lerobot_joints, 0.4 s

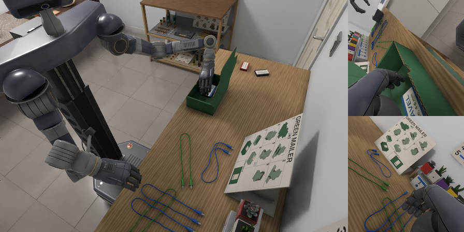R joints 30 32 -7 119 38 -111 -21, 451 -246 169, 12 6 -99, 90 42 14, 42, tips 15 18 124, 21 75 125, 4 75 125, -12 76 122, -27 77 110. L joints 71 57 -56 63 86 -98 -111, 472 432 44, 29 0 -96, 0 100 0, 96, tips 15 14 122, 22 -108 123, 4 -108 124, -13 -108 121, -28 -105 102. Torso joints 632. Base. Camera 753 -403 848, -33 54 -77, 88 48 -5
{"right_j1.pos": 30.0, "right_j2.pos": 32.1, "right_j3.pos": -7.0, "right_j4.pos": 118.9, "right_j5.pos": 38.4, "right_j6.pos": -111.1, "right_j7.pos": -20.6, "right_grip.pos": 44, "right_thumb_x.pos": 15.3, "right_thumb_y.pos": 18.0, "right_thumb_z.pos": 124.3, "right_index_x.pos": 21.3, "right_index_y.pos": 75.1, "right_index_z.pos": 125.2, "right_middle_x.pos": 4.4, "right_middle_y.pos": 75.2, "right_middle_z.pos": 125.1, "right_ring_x.pos": -12.2, "right_ring_y.pos": 75.8, "right_ring_z.pos": 121.7, "right_little_x.pos": -27.4, "right_little_y.pos": 77.2, "right_little_z.pos": 109.6, "left_j1.pos": 70.6, "left_j2.pos": 57.3, "left_j3.pos": -56.0, "left_j4.pos": 63.1, "left_j5.pos": 85.8, "left_j6.pos": -98.1, "left_j7.pos": -111.2, "left_grip.pos": 100, "left_thumb_x.pos": 15.4, "left_thumb_y.pos": 14.0, "left_thumb_z.pos": 122.3, "left_index_x.pos": 21.5, "left_index_y.pos": -107.6, "left_index_z.pos": 123.2, "left_middle_x.pos": 3.8, "left_middle_y.pos": -107.8, "left_middle_z.pos": 124.4, "left_ring_x.pos": -12.5, "left_ring_y.pos": -107.9, "left_ring_z.pos": 120.6, "left_little_x.pos": -27.9, "left_little_y.pos": -104.6, "left_little_z.pos": 101.9, "t1.pos": 632.4, "forward.pos": 0.0, "left.pos": 0.0, "turn_left.pos": 0.0}

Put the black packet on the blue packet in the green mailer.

{"right_j1.pos": 30.0, "right_j2.pos": 32.0, "right_j3.pos": -7.0, "right_j4.pos": 118.9, "right_j5.pos": 38.4, "right_j6.pos": -111.1, "right_j7.pos": -20.7, "right_grip.pos": 43, "right_thumb_x.pos": 15.4, "right_thumb_y.pos": 18.1, "right_thumb_z.pos": 124.3, "right_index_x.pos": 21.3, "right_index_y.pos": 75.2, "right_index_z.pos": 125.1, "right_middle_x.pos": 4.5, "right_middle_y.pos": 75.3, "right_middle_z.pos": 125.1, "right_ring_x.pos": -12.2, "right_ring_y.pos": 75.2, "right_ring_z.pos": 121.8, "right_little_x.pos": -27.4, "right_little_y.pos": 77.4, "right_little_z.pos": 109.6, "left_j1.pos": 72.0, "left_j2.pos": 61.9, "left_j3.pos": -53.1, "left_j4.pos": 71.5, "left_j5.pos": 90.2, "left_j6.pos": -102.3, "left_j7.pos": -97.2, "left_grip.pos": 100, "left_thumb_x.pos": 15.6, "left_thumb_y.pos": 13.8, "left_thumb_z.pos": 122.4, "left_index_x.pos": 21.4, "left_index_y.pos": -107.7, "left_index_z.pos": 123.2, "left_middle_x.pos": 3.8, "left_middle_y.pos": -107.9, "left_middle_z.pos": 124.3, "left_ring_x.pos": -12.4, "left_ring_y.pos": -107.9, "left_ring_z.pos": 120.6, "left_little_x.pos": -28.2, "left_little_y.pos": -105.5, "left_little_z.pos": 101.3, "t1.pos": 632.7, "forward.pos": -0.1, "left.pos": 0.2, "turn_left.pos": 0.0}
